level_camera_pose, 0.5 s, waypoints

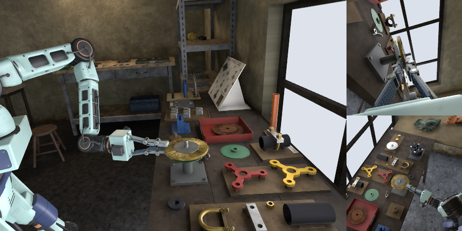R -61 370 707, 97 -1 -25, -1 -100 1, 11. Base. Camera 471, -2 34 94, 100 7 0
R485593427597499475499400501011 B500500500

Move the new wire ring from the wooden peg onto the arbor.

R485595427597499476499400501000
